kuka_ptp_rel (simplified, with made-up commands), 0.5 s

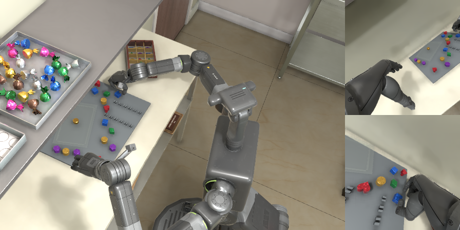R joints 93 55 -82 96 54 -79 66, 594 -329 47, 0 0 -100, 91 -40 0, 12, tips 18 28 106, 17 66 108, 6 44 74, -10 40 65, -22 39 59. L joints 99 58 -49 105 88 -88 30, 495 239 267, 6 -17 -98, -94 33 -11, 96, tips 15 12 123, 21 -106 124, 4 -106 125, -13 -107 122, -28 -104 102. Torso joints 208. Base. Camera 217 907 1495, 5 -63 -77, -96 -24 13

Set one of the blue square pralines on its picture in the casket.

R: PTP_REL {A1 -2.55, A2 0.02, A3 -0.57, A4 0.11, A5 -2.02, A6 2.07, A7 1.43}
R: GRIP(16.4)
R: SET_thumb({thumb_x 0.0, thumb_y -3.3, thumb_z -0.6})
R: SET_index({index_x 0.2, index_y 3.1, index_z 0.0})
